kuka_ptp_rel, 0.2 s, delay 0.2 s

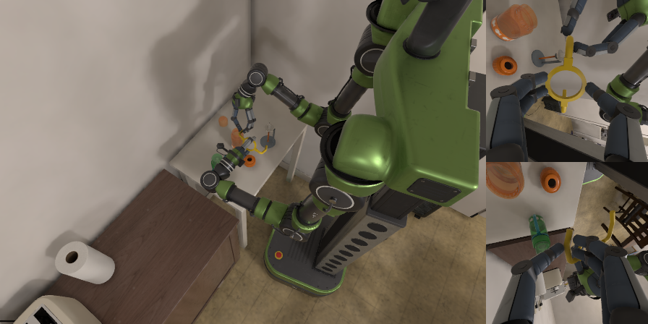R joints 2 3 117 24 -92 -156, 470 -112 1048, -23 55 -80, -95 4 30, 13, tips 0 -13 146, 12 17 147, -12 16 146. L joints -6 2 89 104 -103 78, 415 -46 1045, -14 -89 -42, -36 -36 86, 55, tips 0 36 145, 12 -36 146, -12 -36 146. Torso joints 744. Camera 158 570 2048, 21 -46 -86, -92 -39 -2

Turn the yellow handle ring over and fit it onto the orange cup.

R: PTP_REL {A1 2.56, A2 1.13, A3 0.41, A4 0.31, A5 -1.15, A6 -1.17}
R: GRIP(70.7)
R: SET_thumb({thumb_x 0.0, thumb_y -15.8, thumb_z 0.2})
R: SET_index({index_x 0.0, index_y 15.8, index_z 0.1})
R: SET_middle({middle_x 0.0, middle_y 14.9, middle_z 0.1})
L: PTP_REL {A1 -0.77, A2 0.31, A3 1.03, A4 -1.77, A5 0.99, A6 1.14}
L: GRIP(40.1)
